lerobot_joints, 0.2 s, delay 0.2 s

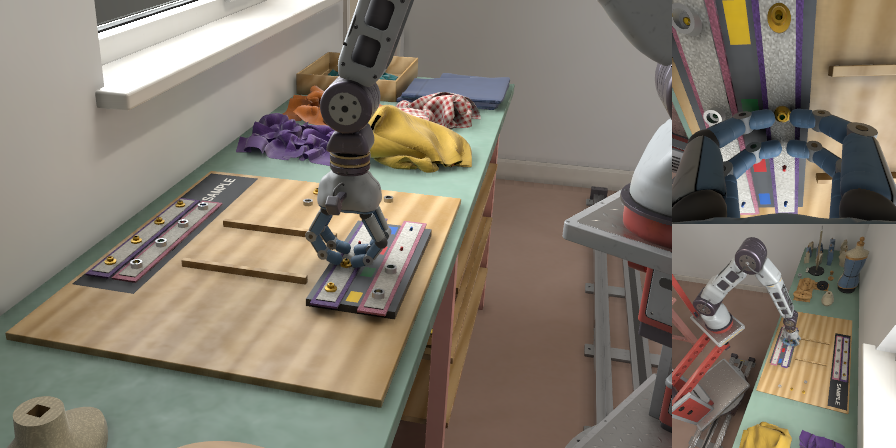R joints 58 42 120 0 18 3, 526 -399 30, 0 0 -100, 48 -88 0, 14, tips 19 -16 131, 18 14 131, -18 10 130, -18 -11 130. Torso joints 417. Base. Camera 1322 362 581, -65 -64 -41, -71 71 0
{"j1.pos": 58.2, "j2.pos": 41.9, "j3.pos": 119.7, "j4.pos": 0.1, "j5.pos": 18.4, "j6.pos": 3.3, "grip.pos": 11, "thumb_x.pos": 18.6, "thumb_y.pos": -16.2, "thumb_z.pos": 131.4, "index_x.pos": 18.4, "index_y.pos": 13.6, "index_z.pos": 131.4, "middle_x.pos": -18.4, "middle_y.pos": 9.8, "middle_z.pos": 129.5, "ring_x.pos": -18.4, "ring_y.pos": -10.7, "ring_z.pos": 129.9, "t1.pos": 416.8, "forward.pos": 0.0, "left.pos": 0.0, "turn_left.pos": 0.0}

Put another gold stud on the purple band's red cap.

{"j1.pos": 58.2, "j2.pos": 41.6, "j3.pos": 119.8, "j4.pos": 0.1, "j5.pos": 18.6, "j6.pos": 3.3, "grip.pos": 20, "thumb_x.pos": 18.6, "thumb_y.pos": -20.7, "thumb_z.pos": 130.5, "index_x.pos": 18.4, "index_y.pos": 20.9, "index_z.pos": 130.4, "middle_x.pos": -18.4, "middle_y.pos": 19.8, "middle_z.pos": 130.5, "ring_x.pos": -18.4, "ring_y.pos": -20.5, "ring_z.pos": 130.9, "t1.pos": 416.8, "forward.pos": -0.1, "left.pos": 0.0, "turn_left.pos": 0.0}
